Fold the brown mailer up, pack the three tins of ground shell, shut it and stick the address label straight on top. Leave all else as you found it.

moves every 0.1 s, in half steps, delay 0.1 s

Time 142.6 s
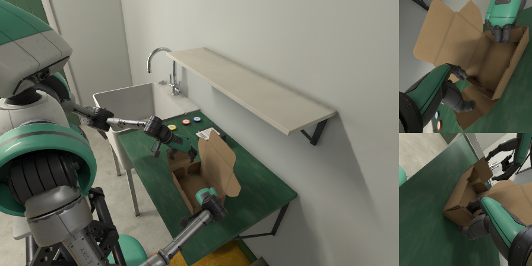C537 R514694385524595519458492590023t515527625i523565625m506566625r490540566l478539559e456650298 L487670430500596527400500500064t515493624i524413625m506414625r490459566l479461559e394645462

L492510499503482478500t500506500i500494500m500493500
L482522496506460454500t500512500i500489500m500488500
L481534490510446451500t501515500i500485500m500484500
Rr501499500 L492542487511440463500t501514499i500487499m500486500e494538439
L509554481511436475500e529532419
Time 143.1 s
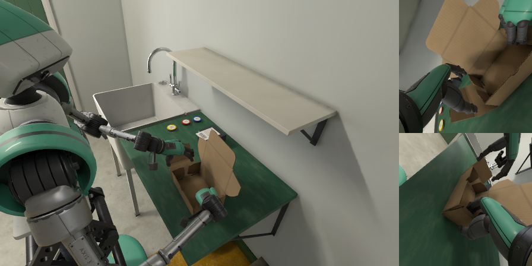C537 R514694385524595519458492591023t515527625i523565625m506566625r489540567l478539559e456650298 L485675429517592535409528469096t515509624i524397625m506398626r490459566l479461559e387652455

L517564474510436483500i500497499e547524403
L513548477507454489500
L506520489
hold
L500500502500500500500
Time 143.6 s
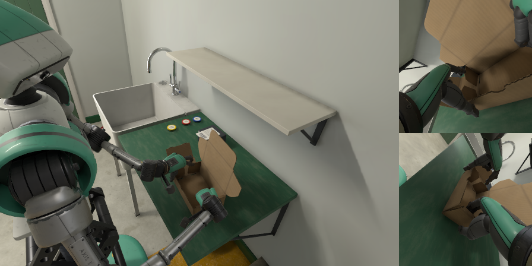C537 R514694385524595519458492590023t515527625i523565625m506566625r490540566l478539559e456650298 L487684425512589544426538444096t515512623i524395625m506394625r490459566l479461559e394656441

hold
Rr500501500
hold
L498502502498500502500
L489504505493500507500
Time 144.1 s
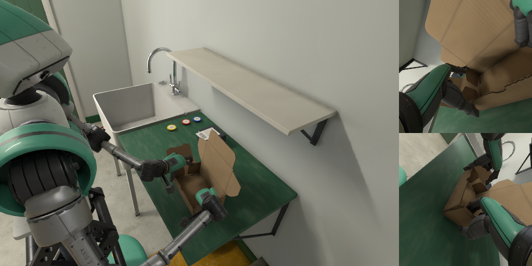C537 R514694385524595519458492590023t515527625i523565625m506566625r490541566l478539559e456650298 L487684425512589544426538444096t515512623i524395625m506394625r490459566l479461559e394656441

L489506511490500513500
L504506519490500515500
Rr499499501 L519504523490500515500
L522506515488500515500
L515508508488498515500
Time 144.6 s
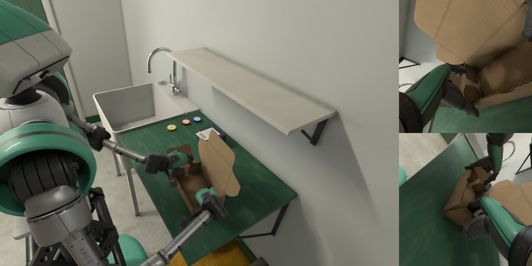C537 R514694385524595519458492591023t515527625i523565625m506566625r490540566l478539559e456650298 L487686429502593537423525441096t515512623i524395625m506394625r490459566l479461559e394655442

L507510505488498515500
L506510503488500515500
Rr501500500 L506512503488500515500
L504510502490500513500
L502508502493500509500
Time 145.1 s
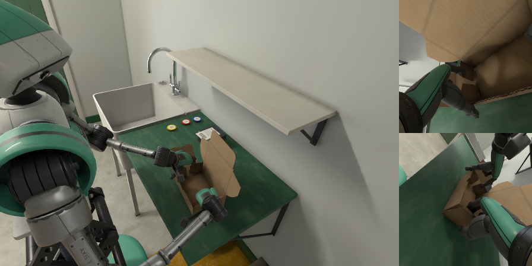C537 R514694385524595519458492591023t515527625i523565625m506566625r490540566l478539559e456650298 L489688430490596527421508439096t514514623i524395625m506394625r490459566l479461559e398654440

L502504500498500504500t501498501m501500500
hold
Lt501497501i499498499
Lm502501500
Lt502496501
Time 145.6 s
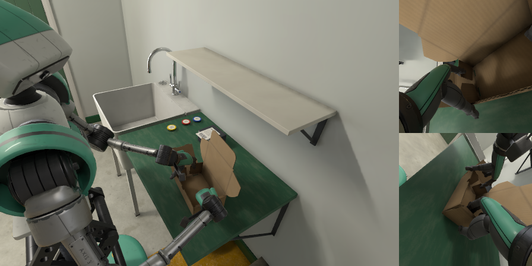C537 R514694385524595519458492591023t515527625i523565625m506566625r490540566l478539559e456650298 L489689429487596525421505439096t514514622i524396625m505393625r490459566l479461559e399654440

hold
Lt502496502i499496499
L500504502
Rr499500501 L502510502497500506500t502496502
L502516502495500507500t502497501i499497499
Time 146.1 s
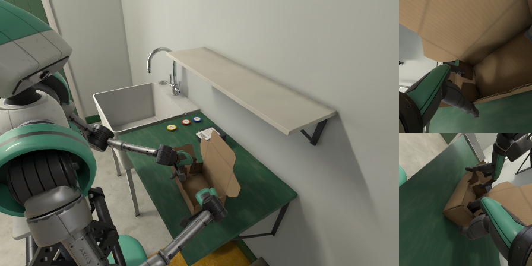C537 R514694385524595519458492591023t515527625i523565625m506566625r490540566l478539559e456650298 L489689429486596524421504439096t515512623i524394624m506393625r490459566l479461559e399654440

L502514502495500507500
hold
Lt501499500i497500500m504502501
Lt501500500
L500508502t500498501i497501500m504503501
L500510502t499495501i498502500m502502500
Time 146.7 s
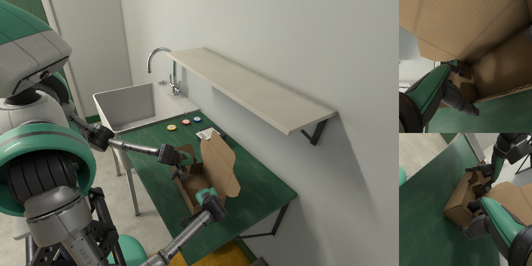C537 R514694385524595519458492591023t515527625i523565625m506566625r490540566l478539559e456650298 L489690429484596522420501439096t516510623i525393624m505393625r490459566l479461559e399653439

Rr501500500 L500514502t499498501i498505502m502506500
L500518502i497506502
L498520502i497506502m503506500
L496520501i497505502
L496520501t502497501i496504501m504503501
